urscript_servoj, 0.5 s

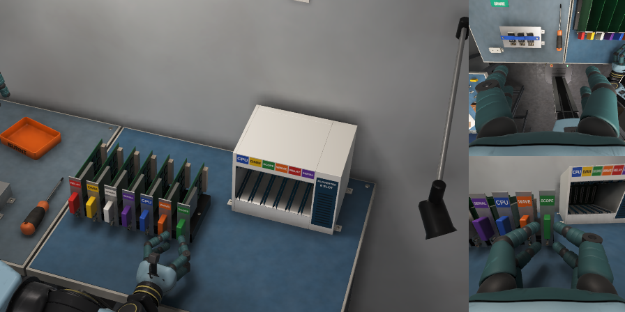R joints 17 57 -65 114 117 60 26, 520 -229 946, 100 0 0, 0 -100 -3, 18, tips 19 -17 131, 19 17 130, -19 17 130, -19 -17 131. L joints 140 25 -127 66 -46 99 -59, 516 196 1267, 0 0 -100, 0 -100 0, 112, tips 19 66 131, 19 -66 131, -19 -66 131, -19 66 131. Torso joints 743. Base. Camera -525 -669 2197, 72 21 -66, 30 -95 2
servoj([0.3011, 0.9978, -1.1408, 1.9832, 2.0420, 1.0385, 0.4482]) # right
rq_move(213) # right
set_thumb([0.019, -0.017, 0.131]) # right
set_index([0.019, 0.017, 0.130]) # right
set_middle([-0.019, 0.017, 0.130]) # right
set_ring([-0.019, -0.017, 0.131]) # right
servoj([2.4499, 0.4313, -2.2126, 1.1605, -0.7944, 1.7364, -1.0382]) # left
rq_move(0) # left
set_thumb([0.019, 0.066, 0.131]) # left
set_index([0.019, -0.066, 0.131]) # left
set_middle([-0.019, -0.066, 0.131]) # left
set_ring([-0.019, 0.066, 0.131]) # left
set_torso([0.743])
set_base([0.000, 0.000, 0.0000])

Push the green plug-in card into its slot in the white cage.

servoj([0.3558, 0.9408, -1.1185, 1.8896, 2.0719, 0.9708, 0.4442]) # right
rq_move(210) # right
set_thumb([0.019, -0.018, 0.131]) # right
set_index([0.019, 0.018, 0.131]) # right
set_middle([-0.019, 0.018, 0.131]) # right
set_ring([-0.019, -0.018, 0.131]) # right
set_base([0.000, 0.000, -0.0002])
